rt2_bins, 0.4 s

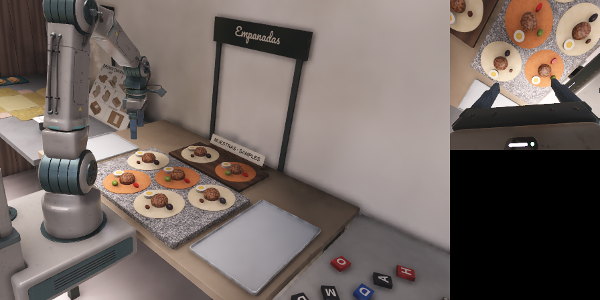R 397 189 1011, 0 0 -100, -72 -69 0, 110. Base. Camera -276 -778 1489, 70 58 -42, 67 -74 9

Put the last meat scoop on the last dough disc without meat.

0 109 117 138 128 127 128 0 128 128 128
